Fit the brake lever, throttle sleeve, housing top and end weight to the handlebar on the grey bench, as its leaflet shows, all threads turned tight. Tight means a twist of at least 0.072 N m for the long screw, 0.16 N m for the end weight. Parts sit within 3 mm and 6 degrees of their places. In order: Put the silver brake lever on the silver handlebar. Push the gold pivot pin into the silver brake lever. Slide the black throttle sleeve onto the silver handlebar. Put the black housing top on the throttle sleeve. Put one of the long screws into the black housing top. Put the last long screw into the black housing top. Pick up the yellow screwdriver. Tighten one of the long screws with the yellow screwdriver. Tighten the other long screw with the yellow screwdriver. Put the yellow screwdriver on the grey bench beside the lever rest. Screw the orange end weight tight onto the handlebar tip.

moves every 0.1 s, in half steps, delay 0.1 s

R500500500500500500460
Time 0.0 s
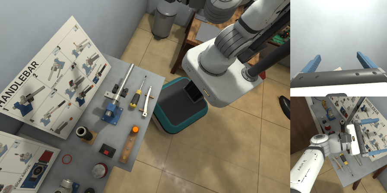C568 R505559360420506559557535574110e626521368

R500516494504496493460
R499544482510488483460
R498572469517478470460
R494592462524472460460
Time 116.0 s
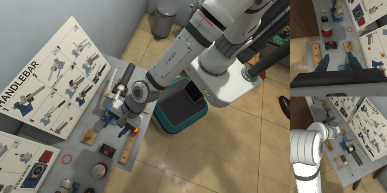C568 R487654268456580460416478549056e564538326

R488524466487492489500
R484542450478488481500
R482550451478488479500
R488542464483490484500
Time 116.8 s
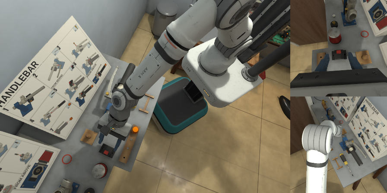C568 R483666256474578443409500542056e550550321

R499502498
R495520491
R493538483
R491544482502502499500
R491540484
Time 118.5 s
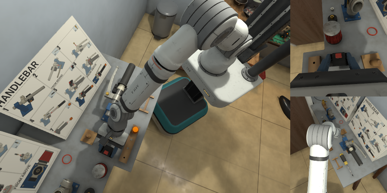C568 R480680250473578444409499542039e544561314

R500498500500500500490
R500498500500500500490
R500500500500500500490
hold
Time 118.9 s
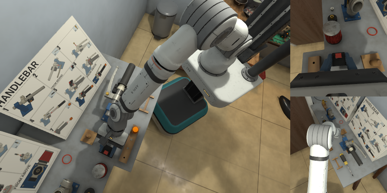C568 R480680250473578444409499542038e544561314

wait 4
R501478502
R501454504
R502430516
R505420532
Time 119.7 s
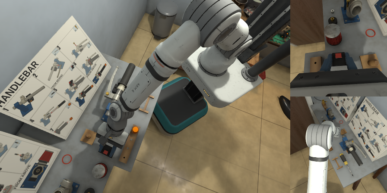C568 R481674251473578444409499542038e548555317

R508414550500498500500
R512414563
R514418573500496500500
R514424579
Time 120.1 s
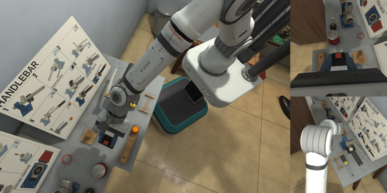C568 R483656262473578443409499541038e556542329

R514432587499498498500
R516440593499498498500
R518452599500496500500
R519464603
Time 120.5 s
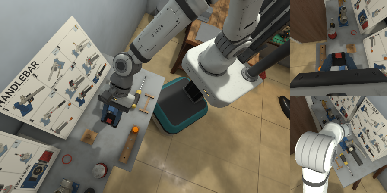C568 R486642281475578442408499540038e566532342

R520482607502496499500
R520498607
R518522601499496498500
R516544587
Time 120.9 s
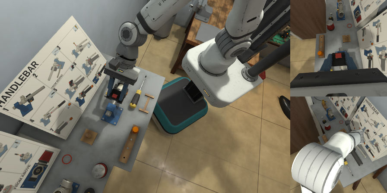C568 R491640307476578442407499537038e570529352

R509552556
R505546526
R502528508
R501510502
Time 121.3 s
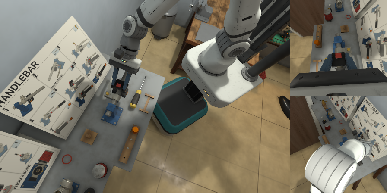C568 R492649314477578442407500537038e564531354

hold
hold
hold
R500500500
R500504500
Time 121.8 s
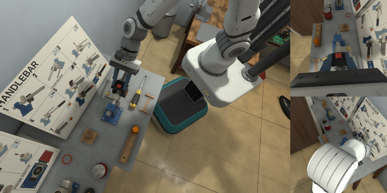C568 R492649314477578442407500537038e564532354

R500510500502500499500
R500512500
R500510500
R500510500
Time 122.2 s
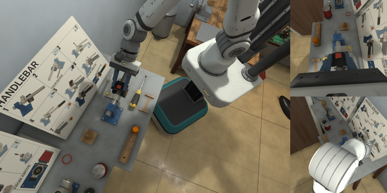C568 R492651314477578442407499537038e563532354

R500512500
R500512500
R500510500
R500510500
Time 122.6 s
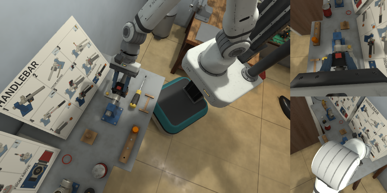C568 R492654314477578442407499537038e561534354

R500512500
R500510500
R500508500
R502506501
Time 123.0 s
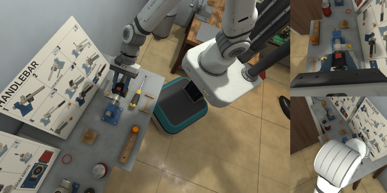C568 R492656314477578443407499537038e559535354

R502506501
R500504500
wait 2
R501502502
R501502504
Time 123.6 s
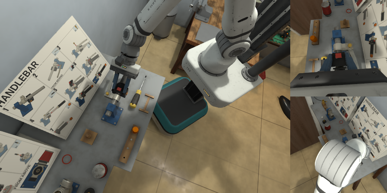C568 R492657314477578442407499537038e559535354

hold
R501502502500500500512
hold
hold
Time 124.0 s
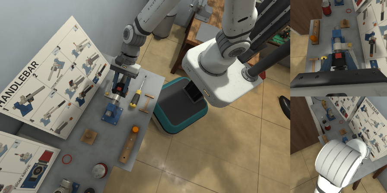C568 R492657315476578442407499536044e558535354

hold
hold
hold
R504482505
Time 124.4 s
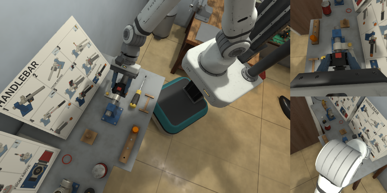C568 R492657315477578442407499537050e558535354

R507464509500500500472
R510458497501510502500
R507464475499520504500
R511480443501528504500
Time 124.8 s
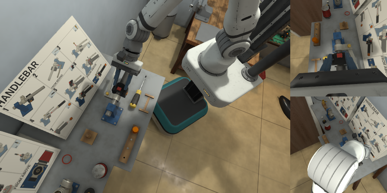C568 R493649313471578444410498543030e567530353

R515498421502536501500
R519512412506538498500
R519518412507536494500
R519522412507536490500
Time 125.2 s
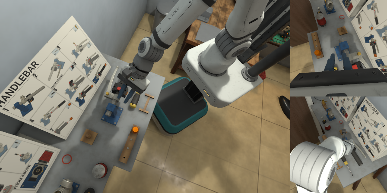C568 R497651295459580456424497565022e572529342

R517524412507538488500
R516526410507538488500
R517528412507538488500
R515530413507540488500
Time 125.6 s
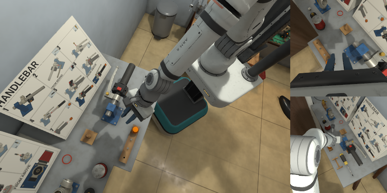C568 R500657276457586472446500584022e571534328

R513534413505542488500
R512540418504542486500
R513542428504540484500
R510540447504532484500
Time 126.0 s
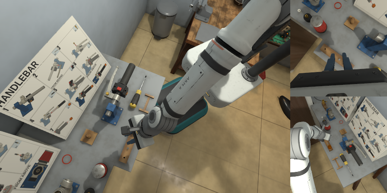C568 R503666257461592490477501597022e569543311

R504534470503522487500
R501518487
R499504498499502498500
hold
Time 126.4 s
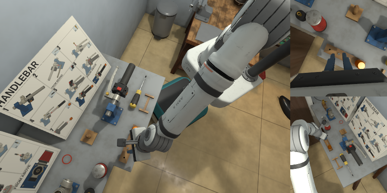C568 R504670254465593494484501599022e567548306

R500500500
R498504501
R496518499
R491532498498502499500
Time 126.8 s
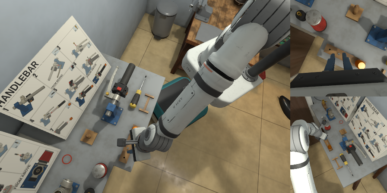C568 R503671254465593493484501599022e566549306

R489536499
R492532500
R494524500
R496516499
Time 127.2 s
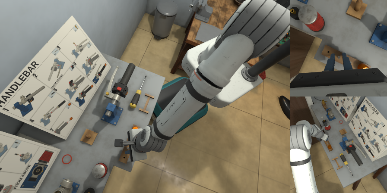C568 R501678254466594493485502599022e562553303

R498508499
hold
hold
R500498500500500500478
hold
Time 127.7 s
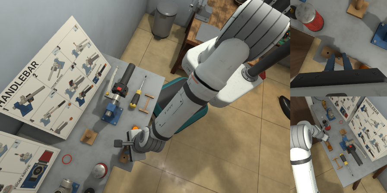C568 R501679254466594493485502599022e562554303

R500500500
hold
hold
hold
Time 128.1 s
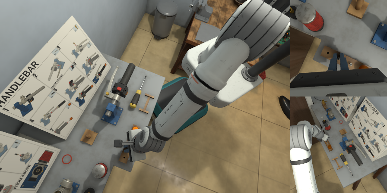C568 R501679254466594493485502599008e562554303

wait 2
R500480500
R501460504
R496444522500506500500
R489442543500512500500
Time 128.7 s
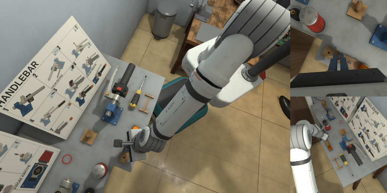C568 R501672256465594493487502599008e564549306

R482442563500516500500
R481442580502520499500
R479446589502520499500
R478450591500520500500
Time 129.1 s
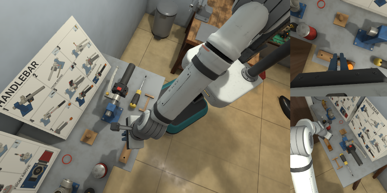C568 R497661269465594497498502600008e567541318

R476454592500522500500
R477456594502522501500
R477458594502520501500
R477460594502520501500
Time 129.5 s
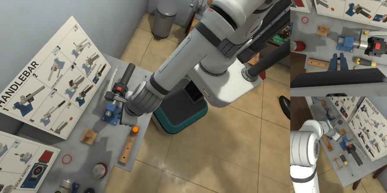C568 R492651289465593503513502599008e569534329

R476464598502522499500
R476470598500522500500
R477482594500520500500
R480496583502518501500
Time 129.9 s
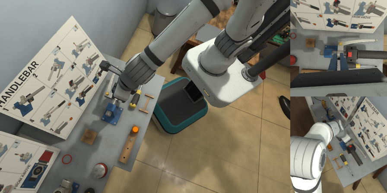C568 R487644310465593508529502596008e571530339

R487516551502512501500
R496528522
R499522504500502500500
hold
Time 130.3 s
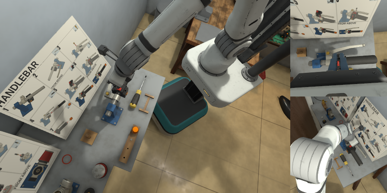C568 R485648320466593512536501593008e568531340

hold
hold
R500502500
R500506500501500502500
R500510500
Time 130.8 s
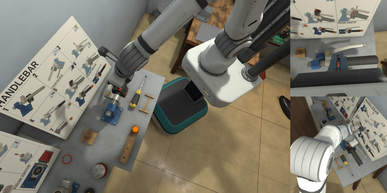C568 R485649320466593511536502593008e568532340

R500512500
R500512500
R500510500
R500508500
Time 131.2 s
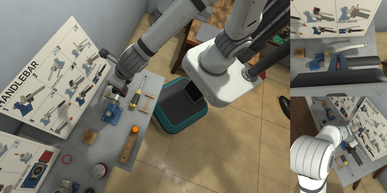C568 R485651320465593512536502593008e566532339

R500508500
R500508500
R500508500
R500508500
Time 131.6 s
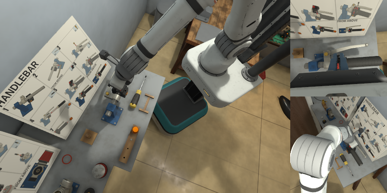C568 R485653320465593512536502593008e565533339

R500508500
R500508500
R500508500
R500500500
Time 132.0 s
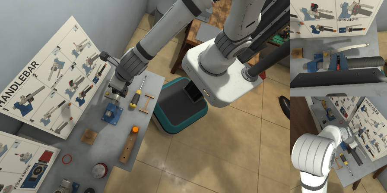C568 R485655320465593512536502593008e564534338

hold
hold
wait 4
R501498502
R501496504
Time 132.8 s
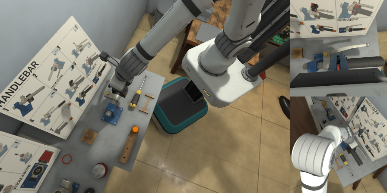C568 R485655320465593512536502593008e565534339

hold
R501502502
R500506500
R500506500
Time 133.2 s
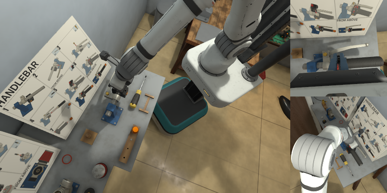C568 R485655320465593512536502593008e565534339

R500506500
R500506500
R500500500
hold
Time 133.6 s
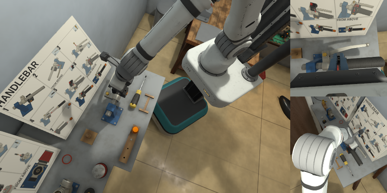C568 R485655320465593512536502593008e564534339

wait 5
R499498498
R499496496
R499498496
R499502498
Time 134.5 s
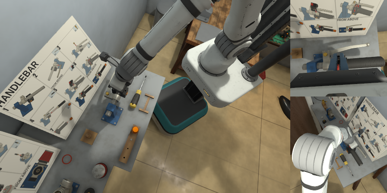C568 R485655319465593512536502593008e564534338

R498504499
R500504500
R500504500
R500506500
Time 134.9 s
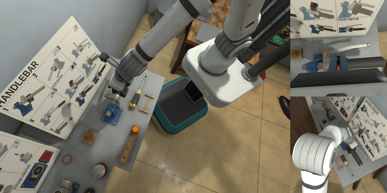C568 R485656319465593512536502593008e564534338

R500504500
R500504500
R499504498
hold
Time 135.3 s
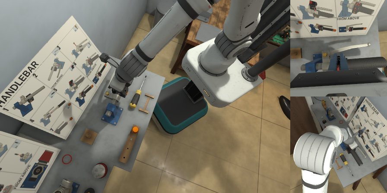C568 R485657320465593512536502593008e563535338

R500500500
R499500498
hold
hold
hold
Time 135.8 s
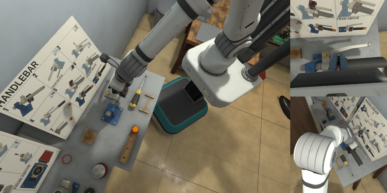C568 R485657320465593512536501593008e563535338

hold
R499500498500500500510
R499500496500500500508
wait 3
R501498502
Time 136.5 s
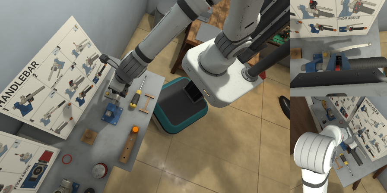C568 R484657319465593512536501593016e563535338

hold
hold
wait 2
R502480499500500500506
R509460493501500502500
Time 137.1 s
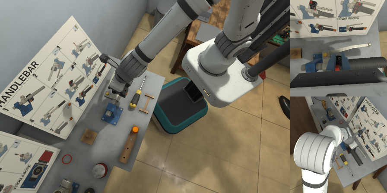C568 R484656319465593512536501593016e564534338

R523462471503498510500
R535478447507496519500
R542498428509494524500
R546510419510494528500
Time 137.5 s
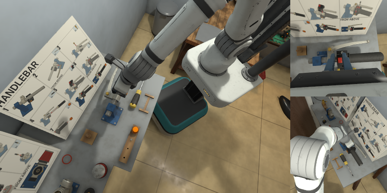C568 R491650309454588515533502594022e572531334

R548520414511494530500
R547524410509492531500
R545528410509492531500
R544530413509492531500
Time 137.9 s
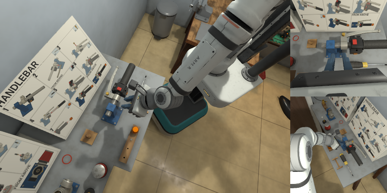C568 R500655292438576517529501596022e575536318

R541534411507492531500
R541538411507492531500
R537542417506494529500
R530544423506494527500
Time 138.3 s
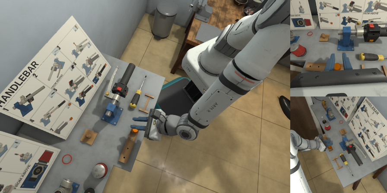C568 R510663273421559518523502597022e579548298

R515542444504494522500
R503534466504496515500
R498520486
hold
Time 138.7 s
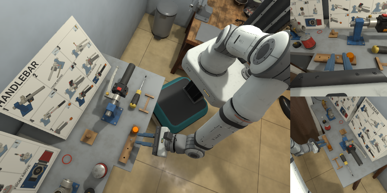C568 R513671263413547517520501598022e580559286

R500500500
hold
R496502501
R488512503
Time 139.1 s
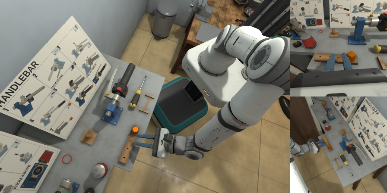C568 R512671262413547517520501598022e579559286

R478526504499498502500
R474530505
R476526505
R483518505
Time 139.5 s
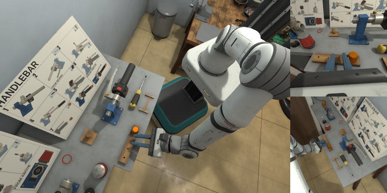C568 R507677263413546516519502598022e575564285

R488512503
R494506502
hold
hold
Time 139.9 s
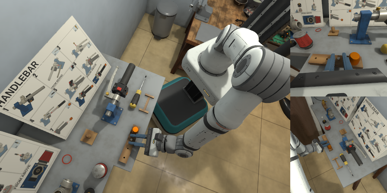C568 R506679264413546516519502598022e573566284

R500498500500500500478
hold
R500500500
hold
hold
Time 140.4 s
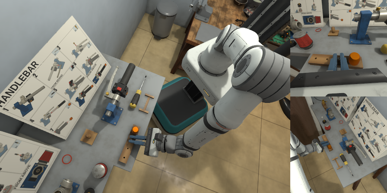C568 R506679264413546516519502598008e573566284

hold
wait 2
R500482500
R501460502
R499444517500502500500
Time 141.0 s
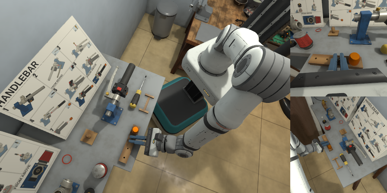C568 R506675264413546516519502598008e574562286

R495438535500504500500
R490436555500506500500
R487436572502508501500
R486438583502510501500
